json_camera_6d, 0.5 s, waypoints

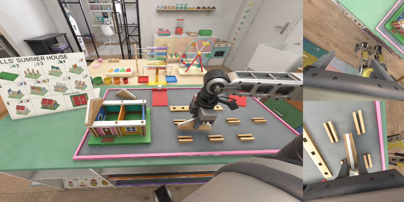R 191 98 444, 0 74 67, -3 67 -74, 21. L -378 113 52, 0 74 67, 91 -28 32, 110. Base. Head -25 42. Camera 437, 0 -74 -67
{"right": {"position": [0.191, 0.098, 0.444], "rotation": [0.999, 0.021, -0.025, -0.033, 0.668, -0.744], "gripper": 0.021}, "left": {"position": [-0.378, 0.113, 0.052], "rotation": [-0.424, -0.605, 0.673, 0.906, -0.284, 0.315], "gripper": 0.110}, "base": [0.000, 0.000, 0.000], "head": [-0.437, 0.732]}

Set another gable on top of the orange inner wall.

{"right": {"position": [0.191, 0.076, 0.425], "rotation": [0.999, 0.022, -0.024, -0.033, 0.667, -0.744], "gripper": 0.000}, "left": {"position": [-0.378, 0.113, 0.052], "rotation": [-0.425, -0.605, 0.673, 0.905, -0.284, 0.315], "gripper": 0.110}, "base": [0.000, 0.000, 0.001], "head": [-0.437, 0.732]}
